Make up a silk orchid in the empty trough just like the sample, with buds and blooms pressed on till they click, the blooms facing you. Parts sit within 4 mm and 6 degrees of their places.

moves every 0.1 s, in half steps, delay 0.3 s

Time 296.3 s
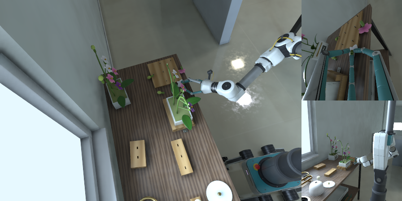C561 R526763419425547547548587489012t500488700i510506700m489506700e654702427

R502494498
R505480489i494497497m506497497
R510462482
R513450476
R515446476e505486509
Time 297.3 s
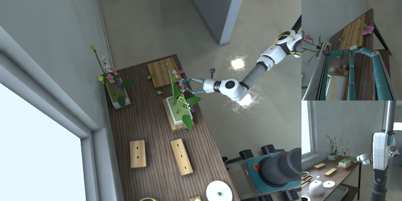C561 R528755414425547547548587489008t500490699i509505699m491505699e655700429

hold
R536494469474500500500
R570492440445500498500
R595490416424502495500
R600488407418504491500e597458513
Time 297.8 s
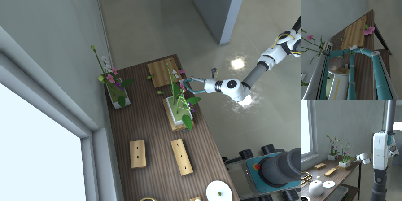C561 R528752413425547547548587489007t500490699i509505699m491505699e655699429

R587490403419506485500e585472504
R572490397419508483500e564480499
R553492387420512479500e529486502
R534494380421514473500e495492505
R516496372425514468500
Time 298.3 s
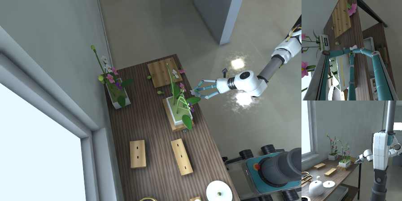C561 R545752396429567520551569449007t500490699i509505699m491505699e671692432

R506498368426514464500
R499500367428514460500
R497500365431516455500e412508504
R495500365434516451500e404516495
R495502363436516446500e405528485
